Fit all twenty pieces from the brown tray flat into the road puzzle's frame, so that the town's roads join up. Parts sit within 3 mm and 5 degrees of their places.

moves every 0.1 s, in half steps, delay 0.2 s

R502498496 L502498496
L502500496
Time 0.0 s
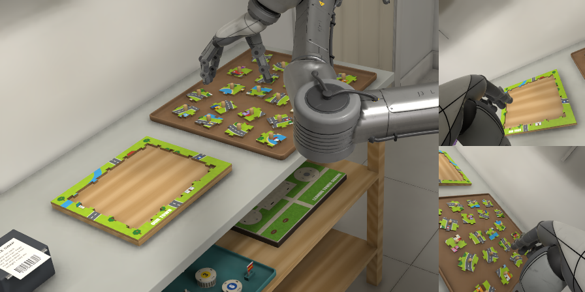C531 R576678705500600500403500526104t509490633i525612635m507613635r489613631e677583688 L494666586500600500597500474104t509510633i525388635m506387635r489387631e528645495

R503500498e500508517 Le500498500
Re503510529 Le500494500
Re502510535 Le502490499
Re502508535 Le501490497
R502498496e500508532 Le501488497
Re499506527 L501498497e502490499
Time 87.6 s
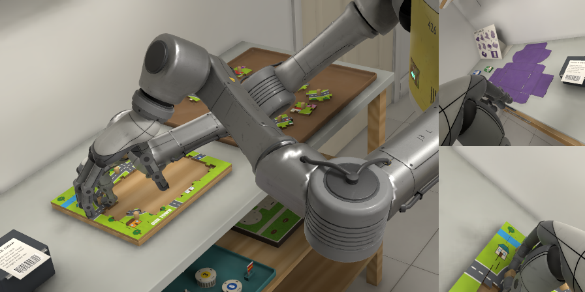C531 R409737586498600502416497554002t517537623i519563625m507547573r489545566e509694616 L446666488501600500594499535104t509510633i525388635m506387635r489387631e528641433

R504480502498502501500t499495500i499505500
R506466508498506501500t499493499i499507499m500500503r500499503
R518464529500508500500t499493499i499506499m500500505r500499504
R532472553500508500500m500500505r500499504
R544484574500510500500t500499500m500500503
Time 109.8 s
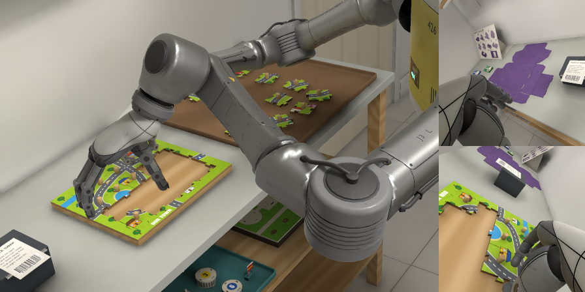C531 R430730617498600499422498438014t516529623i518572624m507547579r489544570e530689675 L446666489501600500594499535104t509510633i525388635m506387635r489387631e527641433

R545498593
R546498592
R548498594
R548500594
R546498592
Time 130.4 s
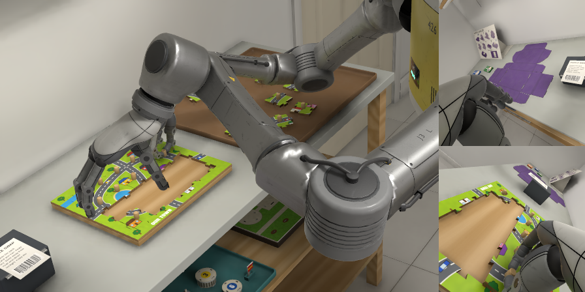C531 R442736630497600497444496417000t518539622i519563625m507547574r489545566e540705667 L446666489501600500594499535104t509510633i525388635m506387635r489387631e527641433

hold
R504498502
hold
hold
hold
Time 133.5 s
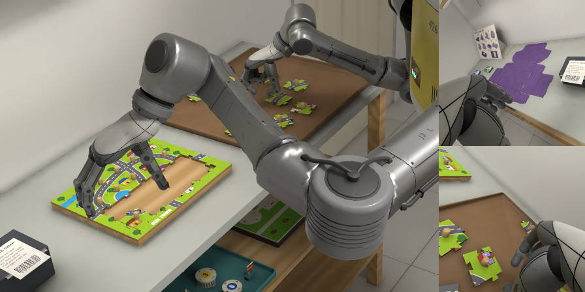C531 R509730689498600499409499542014t516529622i518572624m507547580r489543571e608720666 L446666489501600500594499535104t509510633i525388635m506387635r489387631e527641433

R531520524501524497500
R515524511501512497500
R507516503
hold
hold
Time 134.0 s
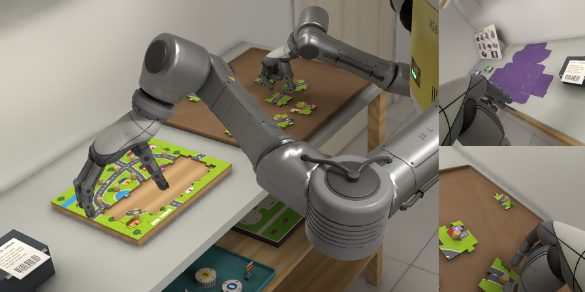C531 R518735697500600499421500562014t516529622i518572624m507547580r489543571e614722660 L446666489501600500594499535104t509510633i525388635m506387635r489387631e527641433

hold
R501508502t501504500i500496500
R501518502t501505500i500495500
R501520502t501505500i501495500
R503514501t501505500i501495500
R502506499t501505500i501495500
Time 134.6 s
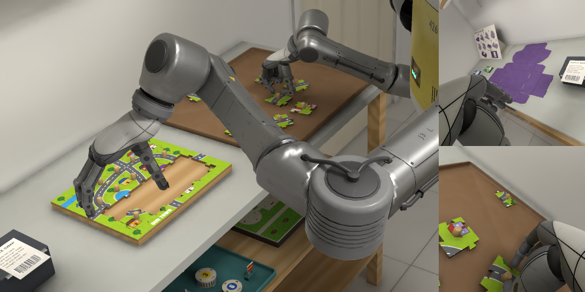C531 R518737697500600500421500561010t517532622i518569624m507547580r489543571e615722659 L446666489501600500594499535104t509510633i525388635m506387635r489387631e527641433

Rt501505500i500495500
Rt501505500i500495500
Rt500501499i500498499
Rt500503499i500497498m500500498r500500498
R502498499m500500497r500500497
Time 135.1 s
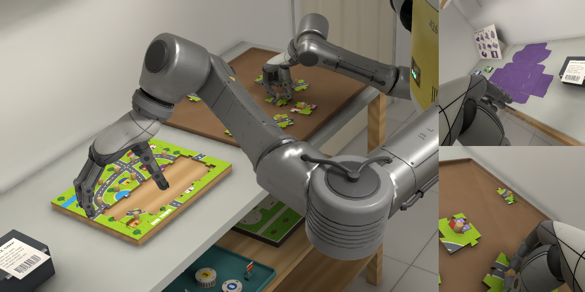C531 R518739697500600500421500561000t518538623i519563625m507547580r489543571e615723658 L446666489501600500594499535104t509510633i525388635m506387635r489387631e527641433

R502486499501496502500t500504499i500496498m500500497r500500497
R501470497501488502500m500500497r500500497
R496458491500480500500
R486454480500474500500t500504499i501496499m500501498r500501498
R465466456500472500500
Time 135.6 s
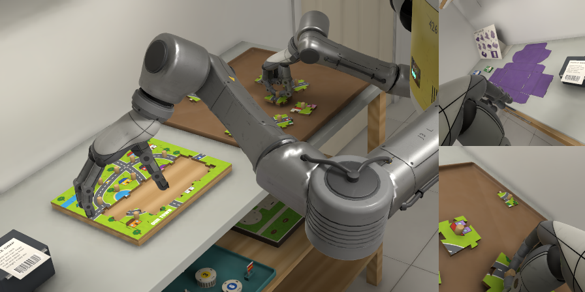C531 R518736697500600500419499558000t518538622i519563624m507547576r489543568e616722660 L446666489501600500594499535104t509510633i525388635m506387635r489387631e527641433

R446480433498472501500
R437488422498472501500
R434494419500470500500
R436498418500470500500
R437498420498472501500
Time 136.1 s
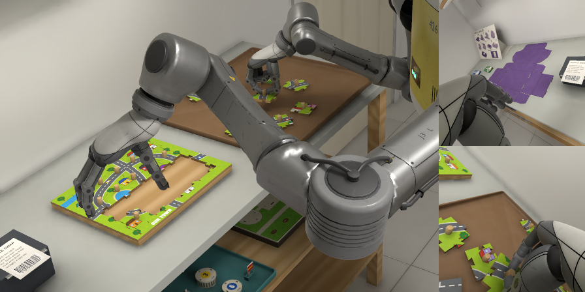C531 R509729686499600500408499538000t518539622i519563624m507548574r489544566e607720667 L446666489501600500594499535104t509510633i525388635m506387635r489387631e527641433

R437498420498472501500
R437498420498470501500
R435496421499470503500
R435496421499472503500e424504485
R436498418498472501500
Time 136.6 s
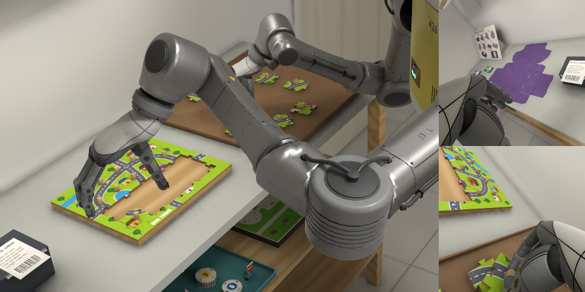C531 R491729663500600501401500511000t518539622i519563624m507548574r489544566e590721668 L446666489501600500594499535104t509510633i525388635m506387635r489387631e527641433

R436498418498470501500
R435496421498472501500
R437496420498472501500
R437498420499472503500
R437498420499472503500
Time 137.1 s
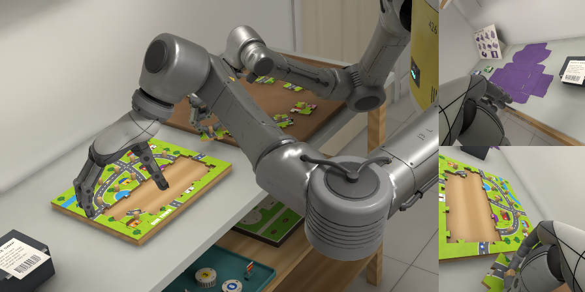C531 R470729639500600501402500481000t518539622i519563624m507548574r489544566e569720664 L446666489501600500594499535104t509510633i525388635m506387635r489387631e527641433

R435496421497470502500
R435496421497470502500
R435498421499472503500
R437498420499472503500
R437496420498472501500
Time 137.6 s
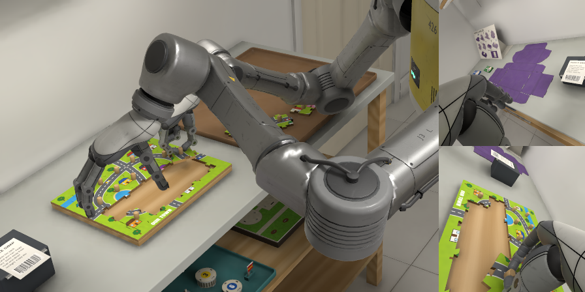C531 R452728617499600500411499455000t518539622i519563624m507548574r489544566e548716658 L446666489501600500594499535104t509510633i525388635m506387635r489387631e527641433

R435496421498472501500
R435496421498472504500e427466444
R437498420498472504500
R437498420498472501500
R439502423498472501500
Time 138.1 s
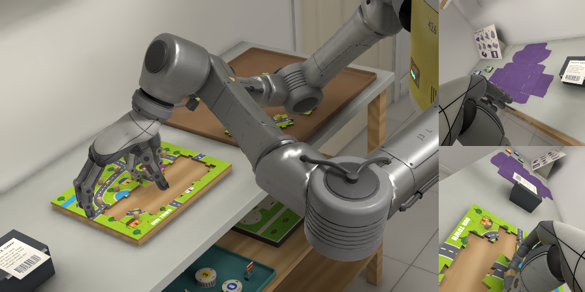C531 R434728595499600500426499433000t518539622i519563624m507548574r489544566e528707646 L446666489501600500594499535104t509510633i525388635m506387635r489387631e527641433

R454510444498474504500
R472518466498480504500
R489520484499486503500
R499518496
R502510503498498501500
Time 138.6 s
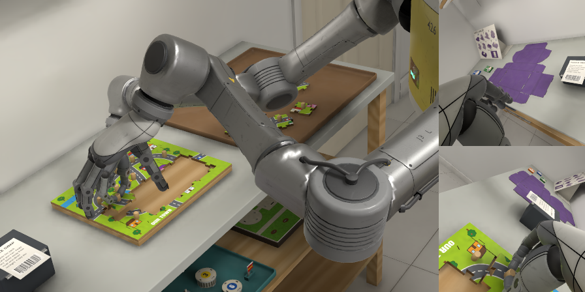C531 R420731578499600499445499417000t518539622i519563624m507548574r489544566e512696633 L446666488501600500594499535104t509510633i525388635m506387635r489387631e527641433

hold
hold
R503500501
hold
R503498501
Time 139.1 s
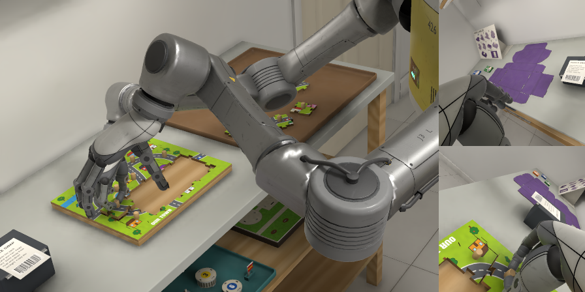C531 R420734577499600499448498415000t518539622i519563624m507548574r489544566e512696632 L446666489501600500594499535104t509510633i525388635m506387635r489387631e528641433

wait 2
R502500503498500501500
R502502503
R503502501
R502504499
R503506501
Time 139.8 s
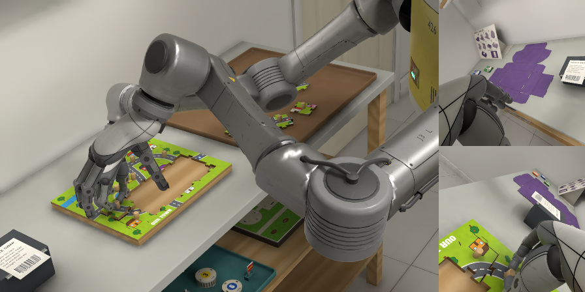C531 R420734578498600498448497415000t518539622i519563624m507548574r489544566e513696632 L446666489501600500594499535104t509510633i525388635m506387635r489387631e528641433

R503504501
hold
hold
hold
R501500502t500502500i500498499
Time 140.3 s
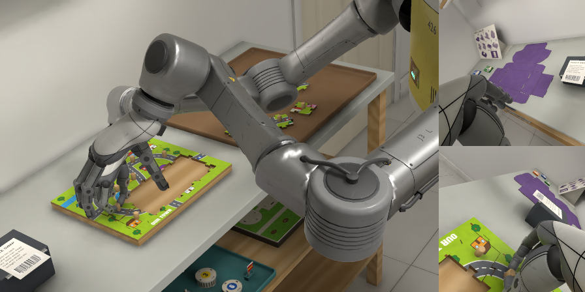C531 R420736577498600498448497415000t518539622i519563624m507548574r489544566e513697632 L446666489501600500594499535104t509510633i525388635m506387635r489387631e528641433

R501502502t500499500i500499500
R503502501i500501500
hold
Rt500499500i500501500
R503496501i500502500
R503482501500496500500t499495500i499505500
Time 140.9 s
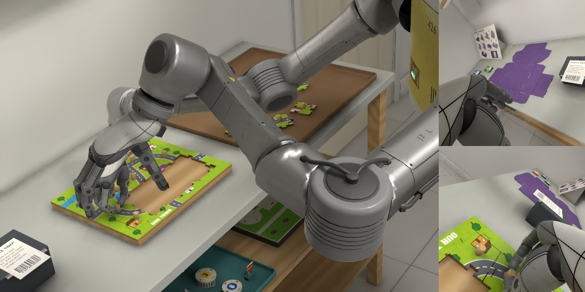C531 R420737577498600498448497415002t517537623i519564625m507548574r489544566e513697632 L446666489501600500594499535104t509510633i525388635m506387635r489387631e528641433

R506466505500492500500t499493499i499508499m500500503r500499503
R526464521500484500500m500499504r500499504
R551472538500478500500m500499504r500500504
R572484555500478500500m500500503
R585494563501478497500r500500502
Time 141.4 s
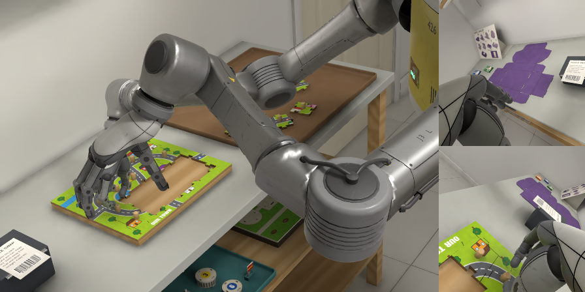C531 R422731579498600498454497411013t516531622i518572624m507547577r489543568e513696635 L446666488501600500594499535104t509510633i525388635m506387635r489387631e528641433

R590500567501476497500
R590502567501476497500
R590502567501476497500
R591500568499476496500e554510560
R591500568499476496500
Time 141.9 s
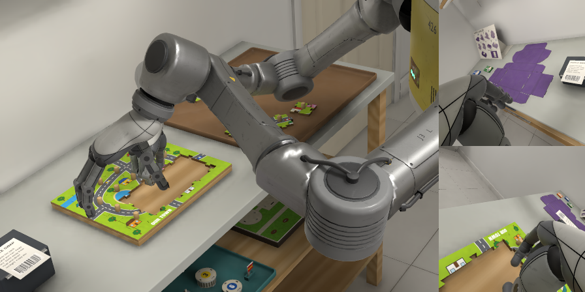C531 R441729593497600498471498404014t516530622i518573624m507547580r489543571e526702654 L446666489501600500594499535104t509510633i525388635m506387635r489387631e528641433

R590500567502476496500
R590500567502476496500
R590500567501476497500
R590502567501476497500
R592500566501476497500e561490550
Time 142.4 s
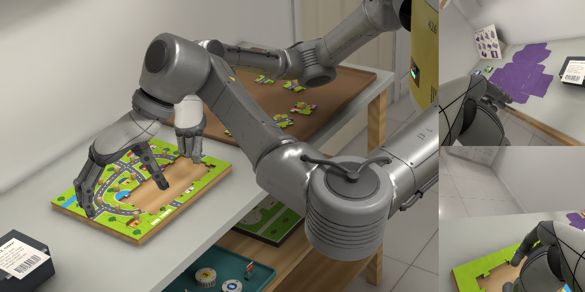C531 R468729613498600499495499400014t516530622i518573624m507547580r489543571e543703672 L446666489501600500594499535104t509510633i525388635m506387635r489387631e527641433

R592500566501476497500e563488546
R590500567501476497500e566482547
R590502567502476496500e565478545
R588504563502476496500
R572508552501478497500e553470538
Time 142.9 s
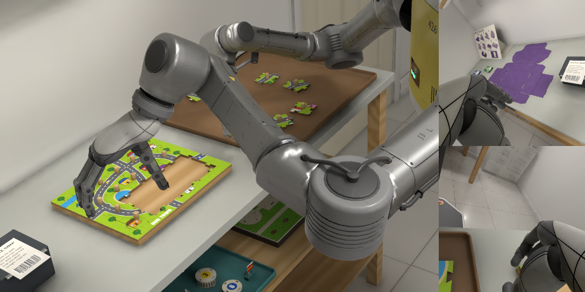C531 R489730630498600499516499401014t516530622i518573624m507547580r489543571e563700687 L446666489501600500594499535104t509510633i525388635m506387635r489387631e527641433

R556512539501482497500e537456540
R533518523501488497500e518468526
R517522510
R507514503
hold
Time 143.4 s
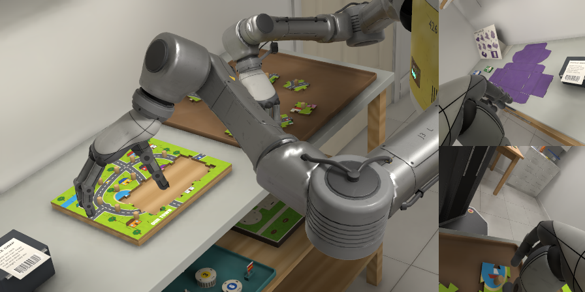C531 R509733644499600500535500406014t516530622i518573624m507547580r489543571e577692697 L446666489501600500594499535104t509510633i525388635m506387635r489387631e527641433

hold
R503508498t500501500i500498500
R502518496t501504500i500495500
R502518496i500495500
R501514497t501504500i501495500
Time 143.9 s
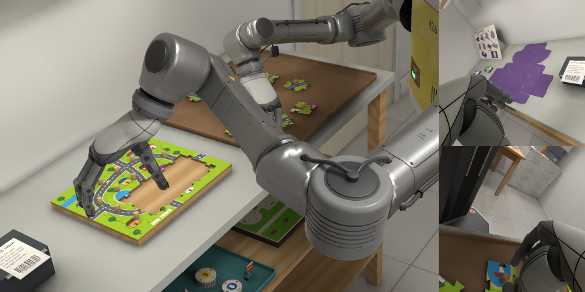C531 R509735644500600500535500406014t516530622i518572624m507547580r489543571e578692697 L446666489501600500594499535104t509510633i525388635m506387635r489387631e527641433

Rt501504501i501495500
R502500499t501504501i501495500
Rt501504500i500495500
Rt501506500i500495500
Rt500502499i500499499
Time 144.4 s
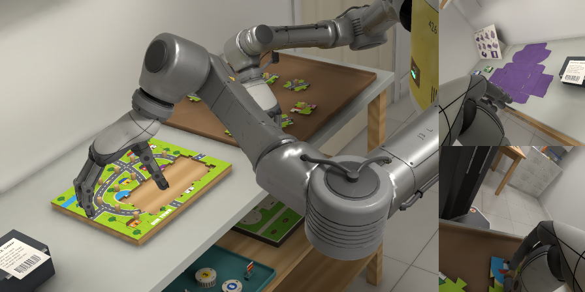C531 R509739644500600500535500406003t517536623i519564624m507547580r489543571e578694696 L446666489501600500594499535104t509510633i525388635m506387635r489387631e527641433

R502496499t500503499i500497498m500500498r500500498
R502486499500508500500m500500497r500500497
R502470499500520500500t501504499i501496499m500500496r500500497
R494458495500534500500t500504499m500500497r500500497
R483454485500546500500
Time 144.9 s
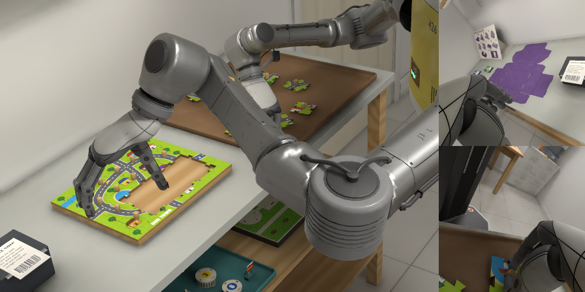C531 R509737644500600500531500405001t518538622i519563624m507547577r489544569e578693696 L446666489501600500594499535104t509510633i525388635m506387635r489387631e527641433

R469466476500550500500t500504499m500500498r500501498
R456482467498550501500e491530477
R451492464498552501500e486538469
R451496464498552501500e484538467
R449498462499550503500e481538465
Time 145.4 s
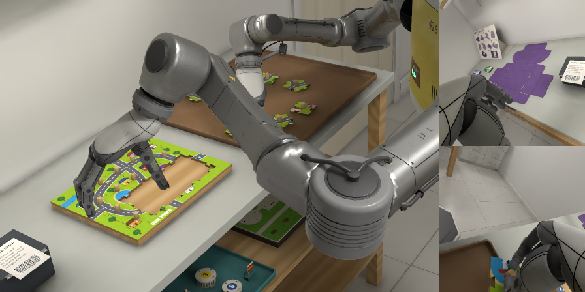C531 R502729639500600500492500400001t518538623i519563624m507547574r489544566e580695695 L446666489501600500594499535104t509510633i525388635m506387635r489387631e527641433

R451498461501550502500e477542460
R451498461501552502500
R449498462499552503500
R449498462501550504500
R449498462502550503500
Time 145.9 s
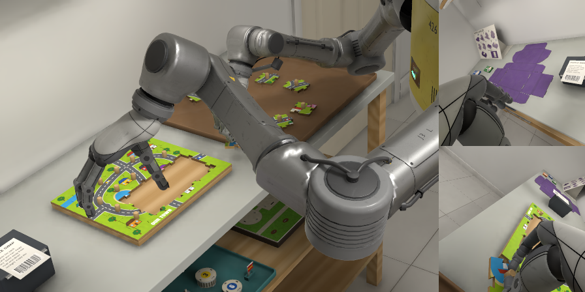C531 R488728629501600499446500416000t518538623i519563624m507547574r489545566e575706685 L446666489501600500594499535104t509510633i525388635m506387635r489387631e527641433

R449498462501552502500e459544426
R451498461501552502500e457542420
R451500461501550502500e454536420
R449500462501550502500e451528419
R449500462503552501500e449522416
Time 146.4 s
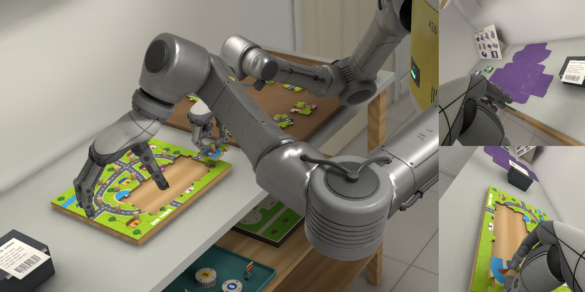C531 R472728618500600499411499455000t518538623i519563624m507547574r489545566e565717668 L446666489501600500594499535104t509510633i525388635m506387635r489387631e527641433

R449498462504552502500e448516414
R449498462504550502500
R449498462503550501500
R449498462503552501500
R449500462503552501500
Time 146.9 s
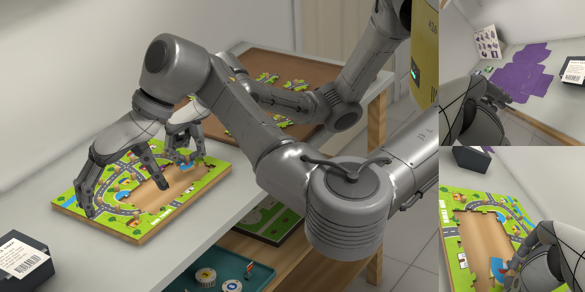C531 R458728609499600499400499502000t518538623i519563624m507547574r489545566e552722646 L446666489501600500594499535104t509510633i525388635m506387635r489387631e527641433

R449500462503550501500e440482427
R451498461503550501500e434470446
R449498462503550501500e434462443
R449498465501550502500e440460427
R451500464501552502500e443456421
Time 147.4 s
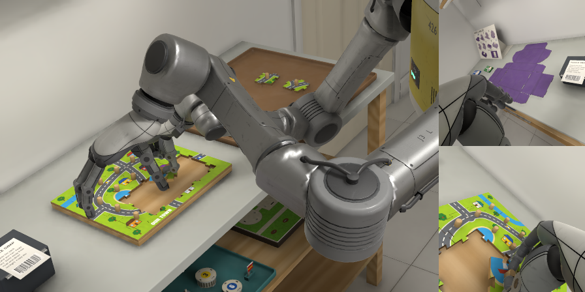C531 R443728598499600500413500549000t518538623i519563624m507547574r489545566e536719626 L446666488501600500594499535104t509510633i525388635m506387635r489387631e527641433

R453502464503550501500
R461510471503544501500
R471520479501538502500
R485522489501526502500
R499518498501512502500
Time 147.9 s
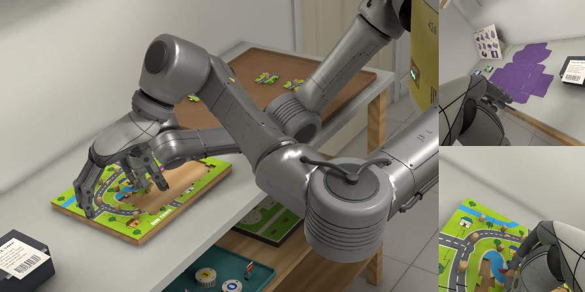C531 R430730589500600501443499582000t518538623i519563624m507547574r489545566e522707607 L446666488501600500594499535104t509510633i525388635m506387635r489387631e527641433

R504510502500504500500
hold
hold
hold
Rt500503499i501495498
hold
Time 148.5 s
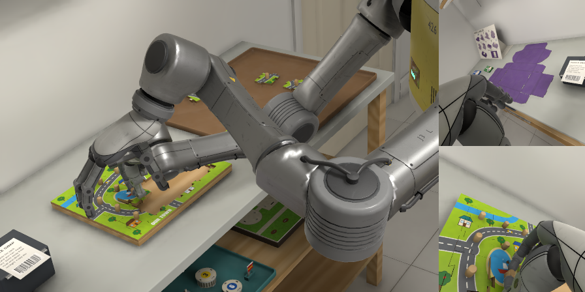C531 R429734588500600502451498587000t518538623i519563624m507547574r489545566e520704602 L446666488501600500594499535104t509510633i525388635m506387635r489387631e527641433

R502498503
hold
hold
hold
R502498503503508501500
R503500505504516499500
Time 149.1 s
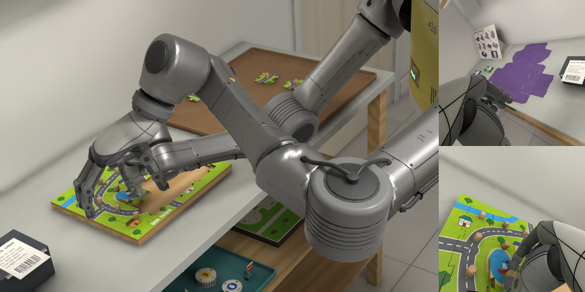C531 R429734588500600502451498587001t518538623i520562624m507547574r489545566e520704602 L446666488501600500594499535104t509510633i525388635m506387635r489387631e528641433

R502500503503512501500
hold
R501500502
hold
R501504502
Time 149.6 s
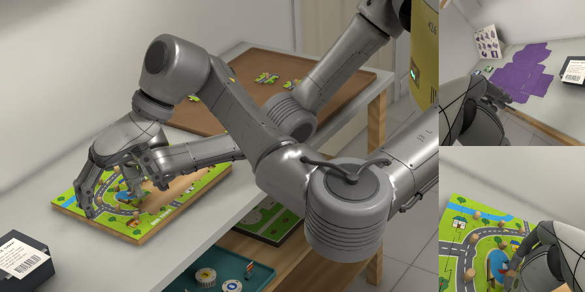C531 R429734589499600504458496591001t518538623i520562624m507547574r489545566e519703600 L446666488501600500594499535104t509510633i525388635m506387635r489387631e527641433

R501506502
R504504502
hold
hold
hold
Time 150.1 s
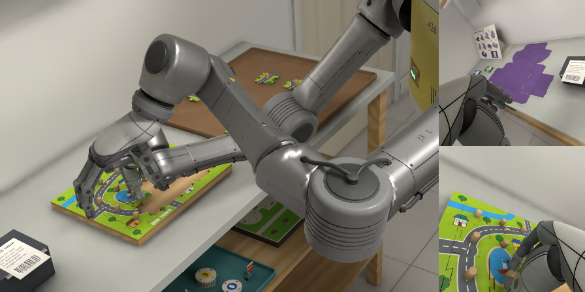C531 R429736589499600504458496590001t517538623i520562624m507547574r489545566e519703600 L446666488501600500594499535104t509510633i525388635m506387635r489387631e527641433

R500498500497502499500
R501498497497504499500
R502498499497502499500
hold
R502500503
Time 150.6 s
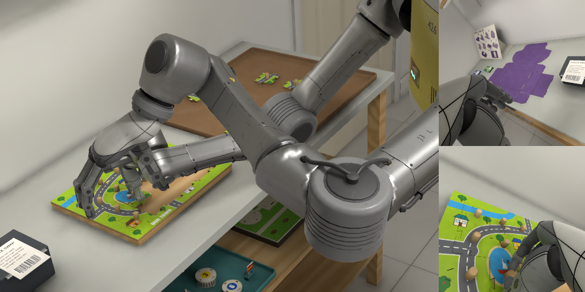C531 R429736588500600502459498591001t517538623i520562624m507547574r489545566e519703599 L446666488501600500594499535104t509510633i525388635m506387635r489387631e527641433

R502500506
hold
hold
hold
R503500501t500502500i500498499
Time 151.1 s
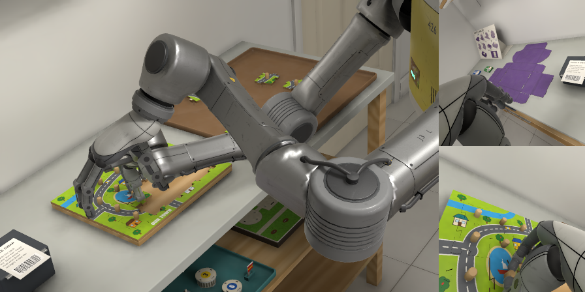C531 R429736589500600502459498591001t517538623i520562624m507547574r489545566e519703600 L446666488501600500594499535104t509510633i525388635m506387635r489387631e527641433

R502502503t500500499i500499500
R502502503500502500500t500499500i500501500
hold
Rt500499500i500501500
R501496502500498500500t500499500i500502500
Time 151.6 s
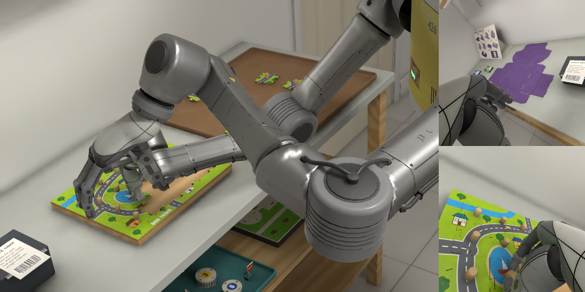C531 R429737589500600502460498591003t517536623i520563624m507547574r489545566e519703600 L446666488501600500594499535104t509510633i525388635m506387635r489387631e528641433

R504482502500492500500t499495500i499506500
R507468507498486501500t499493500i499508500m500500503r500499503
R521466527498476501500i498507499m500500505r500499504
R541472549500468500500m500500505r500499504
R557484568500466500500e547552582
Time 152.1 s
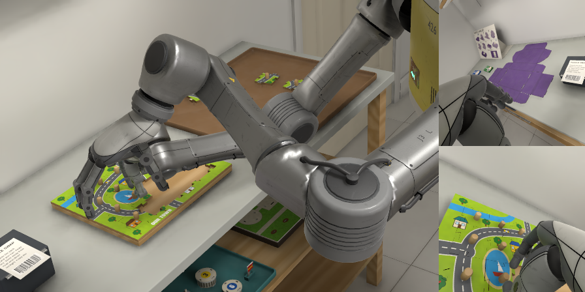C531 R429733589500600502455498589010t517532623i519569624m507547574r489544567e520704601 L446666488501600500594499535104t509510633i525388635m506387635r489387631e527641433

R565496577500466500500e558552591
R567500580499464498500m499500501r500500501e564546589
R567500580499464498500e567538590
R567500580499466498500m500500501e569530589
R567500580499466498500e571522589
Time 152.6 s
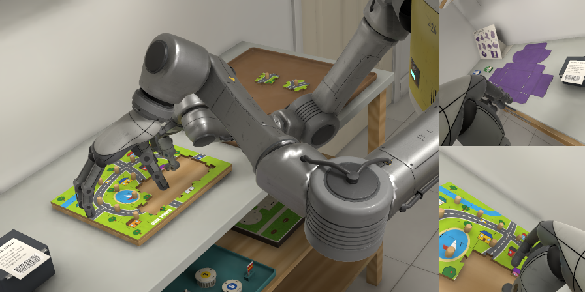C531 R444729606499600501429498570015t516529623i518573623m507547579r489543571e535718623 L446666489501600500594499535104t509510633i525388635m506387635r489387631e527641433

R567500580499464498500
R566500578499464498500
R567500580500464500500
R567500580500466500500
R568500577499466498500
